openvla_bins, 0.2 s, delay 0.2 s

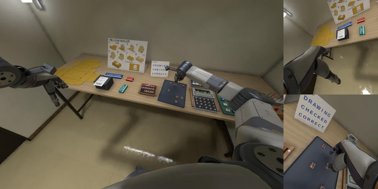R 277 -96 784, 0 69 72, 33 -68 65, 20, tips 15 22 125, 15 72 126, 6 43 74, -10 40 66, -22 40 59. L -374 -2 438, 0 69 73, 26 70 -66, 96, tips 15 12 123, 21 -106 124, 4 -106 125, -13 -107 122, -28 -104 102. Base. Camera 574, 0 -69 -73

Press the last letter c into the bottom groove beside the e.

153 129 141 128 129 129 53 128 128 128 128 128 128 128 128 128 128 128 128 128 128 128 128 128 128 128 128 128 255 128 128 128 128 128 128 128 128 128 128 128 128 128 128 128 128 128 128
